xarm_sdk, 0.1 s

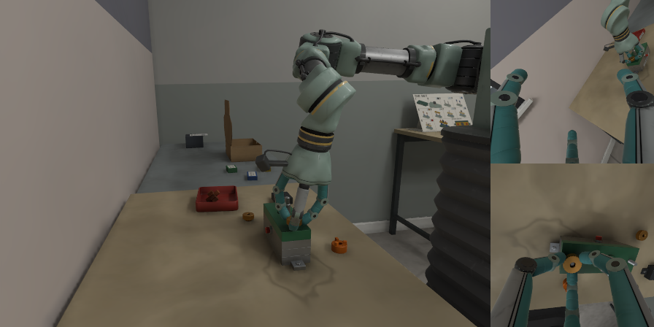R 523 -88 90, 14 -19 -97, -41 -91 12, 24, tips 0 -20 146, 18 11 146, -17 10 146. L 417 310 325, 79 -61 -11, -61 -76 -21, 142, tips 0 82 147, 71 -41 147, -71 -41 147. Base. Camera 725 466 337, -18 -96 -23, -98 19 -2
right.set_servo_cartesian([523.3, -87.7, 89.6, 172.9, -11.8, -22.7])
right.set_gripper_position(146)
right.move_thumb(0.0, -20.2, 145.9)
right.move_index(17.9, 10.6, 146.1)
right.move_middle(-17.1, 9.9, 146.5)
left.set_servo_cartesian([416.6, 309.6, 325.0, -116.9, -76.2, -101.4])
left.set_gripper_position(850)
left.move_thumb(0.0, 82.0, 146.6)
left.move_index(71.1, -41.0, 146.5)
left.move_middle(-71.1, -41.0, 146.5)
base.move(0.0, 0.0, 0.0)

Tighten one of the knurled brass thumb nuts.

right.set_servo_cartesian([523.8, -87.9, 89.2, 172.8, -11.8, -61.6])
right.set_gripper_position(57)
right.move_thumb(0.0, -7.7, 139.9)
right.move_index(2.9, 1.6, 138.0)
right.move_middle(0.4, -0.7, 136.4)
left.set_servo_cartesian([416.6, 309.3, 325.0, -117.0, -76.2, -101.4])
base.move(0.2, 0.1, 0.0)
